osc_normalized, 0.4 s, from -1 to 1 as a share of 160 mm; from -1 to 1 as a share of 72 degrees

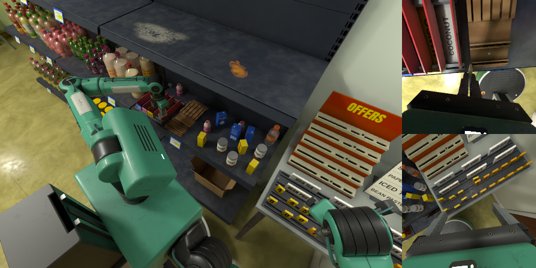R 357 -409 372, 41 -9 -91, -21 -98 0, 110. L 415 427 102, 0 0 -100, -10 -99 0, 5. Base. Camera 39 -248 916, 43 41 -81, 71 -70 2

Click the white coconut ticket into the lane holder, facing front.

[0.000, 0.000, 0.000, 0.000, 0.000, 0.000, -1.00, -0.029, 0.123, 0.003, -0.001, 0.001, 0.517, 1.00, 0.000, 0.000, 0.000]
